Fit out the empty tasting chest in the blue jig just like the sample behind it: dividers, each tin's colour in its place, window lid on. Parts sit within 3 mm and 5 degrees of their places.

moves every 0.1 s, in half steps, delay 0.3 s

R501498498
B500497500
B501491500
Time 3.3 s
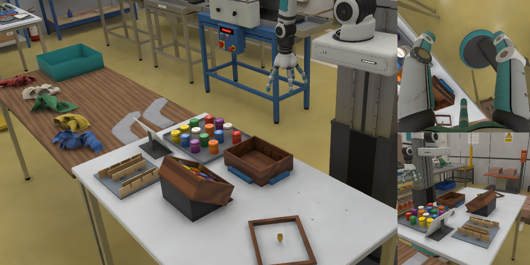C528 R580705727499600499566500425158t500410647i585472647m553573647r447573647l415472647e595543709

B502482500
B504472500
B505463500
R493502503 B506456500
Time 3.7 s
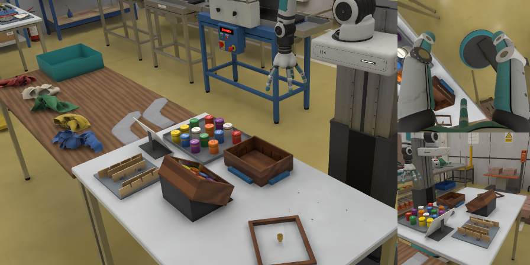C528 R579705728499600500566500425158t500410647i585472647m553573647r447573647l415472647e594543710

B506450501
B507445501
B508441500
B508438500
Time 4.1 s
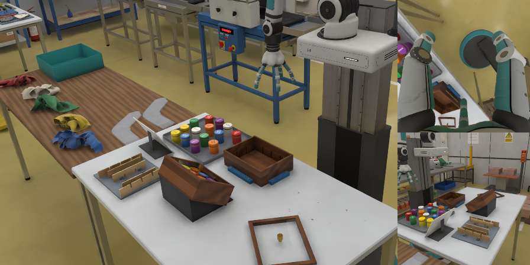C528 R566705739499600499566500425158t500410647i585472647m553573647r447573647l415472647e583543720

B508437500
B508437500
B507439500
B507442501
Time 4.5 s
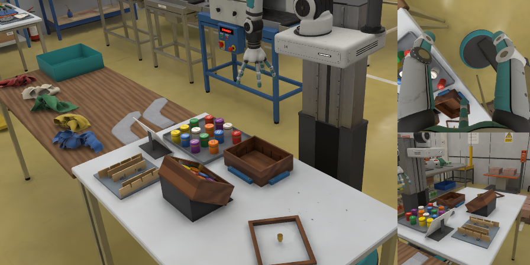C528 R546705757499600499566500425158t500410647i585472647m553573647r447573647l415472647e564543736

B507447501
B506452500
B505459500
B504467500
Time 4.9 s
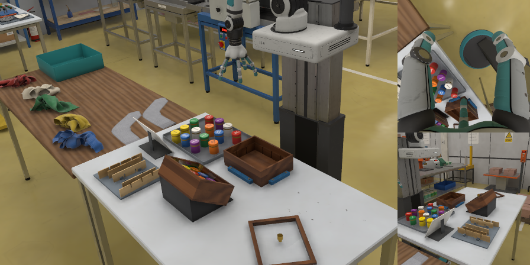C528 R527705774499600499566500425158t500410647i585472647m553573647r447573647l415472647e544543754

B503476500
B502484500
hold
hold
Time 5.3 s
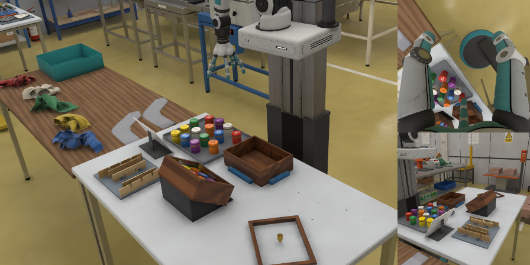C528 R514705785499600499566500425158t500410647i585472647m553573647r447573647l415472647e531543766

hold
hold
hold
hold
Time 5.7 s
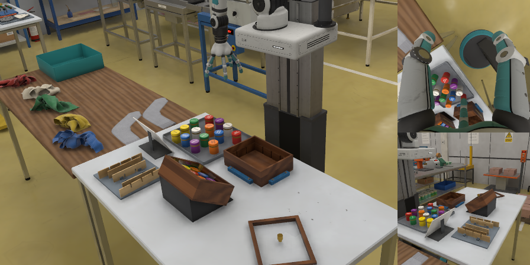C528 R512705787499600499566500425158t500410647i585472647m553573647r447573647l415472647e527543768

R501498498
Re509500489
R501496498e515504481
Re520506477
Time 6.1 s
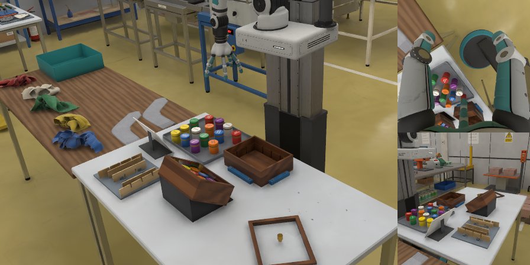C528 R512705787499600499566500425158t500410647i585472647m553573647r447573647l415472647e527543769

Re522508474
Re523510472
R501500498499500502500e516508482
Re521512475
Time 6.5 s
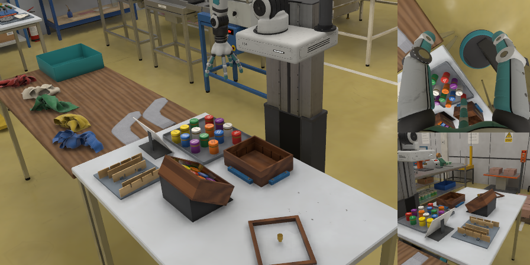C528 R512705787499600499566500425158t500410647i585472647m553573647r447573647l415472647e530544765

Re526516467
Re521512471
R501500498
Re504504493
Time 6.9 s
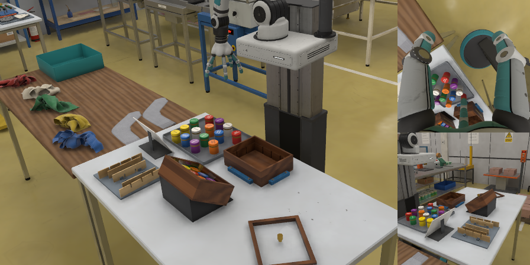C528 R512705787498600499566501425158t500410647i585472647m553573647r447573647l415472647e534546761

hold
hold
hold
hold
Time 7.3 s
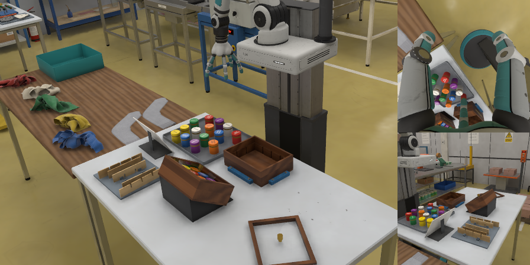C528 R513705787498600499566501425158t500410647i585472647m553573647r447573647l415472647e537548757

R486492484500488500500t500503500i497501500m498498500r502498500l503501500
R473484471500476500500t500506500i494502500m496495500r504495500l506502500
R462478459500464500500t500509500i492503500m495493500r505493500l508503500
R455476452500458500500t500510500i491503500m494492500r506492500l509503500
R451476450502452501500t500509500i490503500m494492500r506492500l510503500
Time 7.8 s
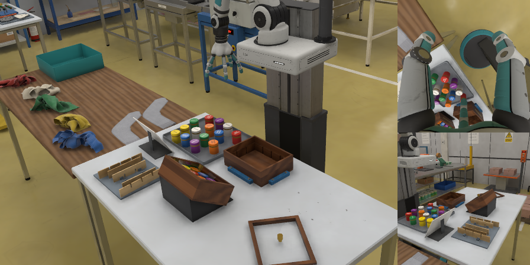C528 R512704786498600499568500427158t500411647i585472647m552572647r448572647l415472647e537548756

R451478450502448501500t500507500i490503500m494491500r506491500l510503500
R453480451500446500500t500505500i490503500m494491500r506491500l510503500
R451480450499444502500t500505500i490503500m494491500r506491500l510503500
R451482450499442502500t500506500i490503500m494491500r506491500l510503500
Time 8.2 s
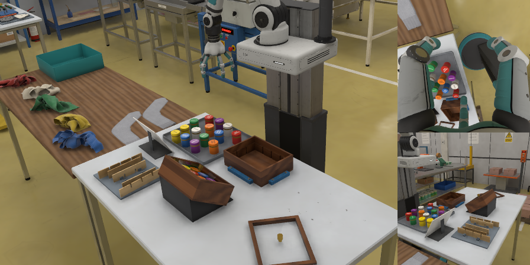C528 R502700776499600499587501451138t500423647i573476647m545563647r455563647l427476647e536545747

R453484451499442502500t500507500i490504500m493491500r506491500l510504500
R454486454500442500500t500508500i489504500m493491500r507491500l511504500
R455488455500442500500t500509500i489504500m493491500r507491500l511504500
R457490456499442502500t500509500i489503500m493491500r507491500l511503500
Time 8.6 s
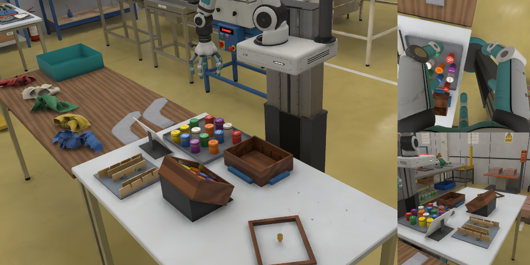C528 R492696766499600500600501491117t500430647i561480647m538552647r462552647l439480647e535544740

R457492456499442502500t500509500i489503500m493491500r507491500l511503500
R459492457499442502500t500508500i489504500m493490500r507490500l511503500
R459494457500442500500t500509500i489504500m493490500r507490500l511504500
R460494458502442501500t500510500i489504500m493490500r507490500l511504500
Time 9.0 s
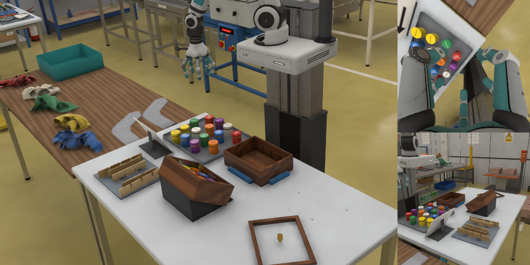C528 R482693756499600500594501534092t500441647i549484647m530541647r470541647l451484647e532544735

R460496458501440503500t500511500i488504500m493490500r507490500l512504500
R461496461499442502500t500511499i488504499m493490499r507490499l512504499
R461496461500442500500t500511499i488504499m493490499r507490499l512504499
R461498461500442500500t500511500i489503500m496495500r504495500l511503500
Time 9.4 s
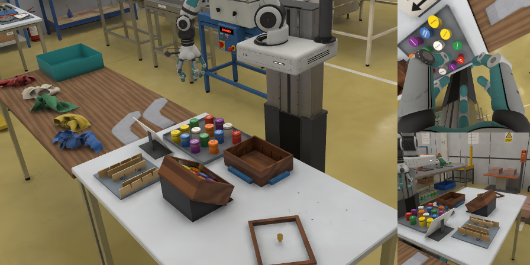C528 R473692746499600500571501571066t500452647i536488647m522530647r478530647l464488647e529545732

R461498461500442500500t500511500i495501500m497496500r503496500l505502500
R463500462500442500500t500511500i496501500m497496500r503496500l504501500
R464500460499440502500t500511500
R463500462499440502500t500503498i492503497m496494497r504494497l508502497
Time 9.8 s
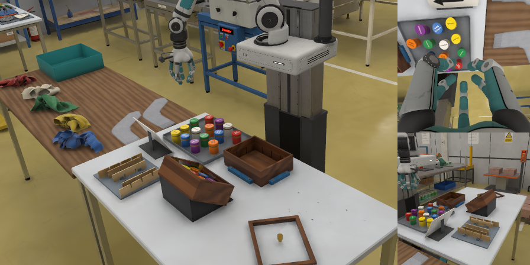C528 R465691737499600500533500594039t500465646i523493647m514520647r486520647l477493647e524546728

R464502463500442500500t500512494i480507489m488483489r512483489l520506489
R464504463500442500500t500502500i501500500m501500500r500500501l499500500
R464504463500442500500t500504499i496501498m497497498r503497498l504502498
R464502463499442502500t500510495i487505491m491488491r509488490l512506491
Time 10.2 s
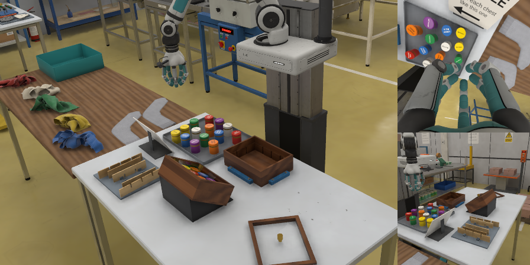C528 R456691729499600500489500599025t500478646i518494646m511515646r489515646l482494646e520549725

R468502465499446502500t500498502i506498503m503505503r497505502l494499503
R481502478500466500500t500499501i501501501m500500501r500500501l499500501
Rt500495503i511498505m505507504r495507504l490498505
Rt500498502
